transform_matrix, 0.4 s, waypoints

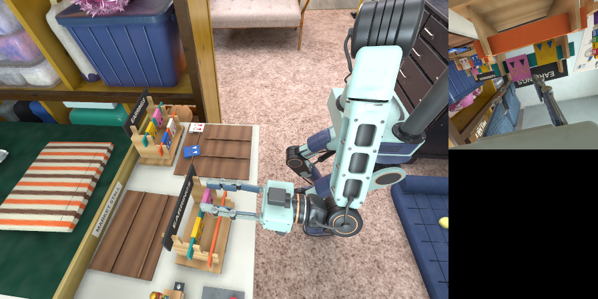R 491 426 169, 99 -11 -5, 11 99 0, 47. Base. Camera 406 665 642, 12 -62 -77, -99 -10 -7
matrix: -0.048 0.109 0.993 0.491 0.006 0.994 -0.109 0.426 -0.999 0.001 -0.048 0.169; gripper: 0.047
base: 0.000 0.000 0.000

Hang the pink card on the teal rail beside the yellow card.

matrix: -0.050 0.109 0.993 0.498 0.002 0.994 -0.109 0.425 -0.999 -0.004 -0.050 0.165; gripper: 0.044
base: 0.001 0.000 0.000
